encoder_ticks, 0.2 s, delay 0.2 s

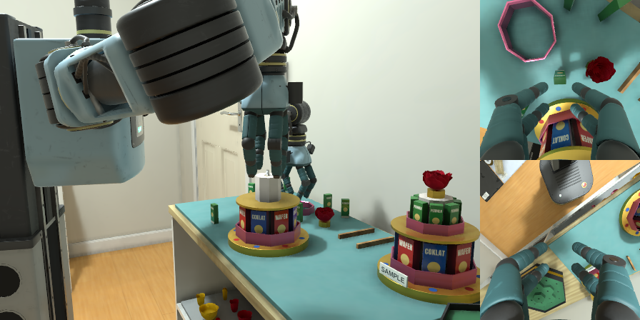R joints 98 66 -76 135 108 -102 3, 326 -202 277, 0 0 -100, 36 93 0, 35, tips 19 -26 131, 19 25 131, -19 26 131, -19 -26 131. L joints 100 51 -116 93 -85 71 -11, 506 270 100, 0 0 -100, 64 -77 0, 34, tips 18 25 131, 19 -25 131, -19 -25 131, -19 25 131. Torso joints 667. Base. Camera 195 -814 398, 14 97 -18, 99 -15 -2
3168,2795,1185,3585,3277,882,2083,35,19,-26,131,19,25,131,-19,26,131,-19,-26,131,3181,2628,731,3102,1086,2859,1922,34,18,25,131,19,-25,131,-19,-25,131,-19,25,131,667,0,0,2048

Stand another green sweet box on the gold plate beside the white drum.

3168,2795,1185,3585,3277,882,2083,35,19,-25,131,19,25,131,-19,26,131,-19,-25,131,3143,2612,721,3084,1067,2823,1951,31,18,22,131,19,-22,130,-19,-21,130,-19,22,130,667,0,0,2048
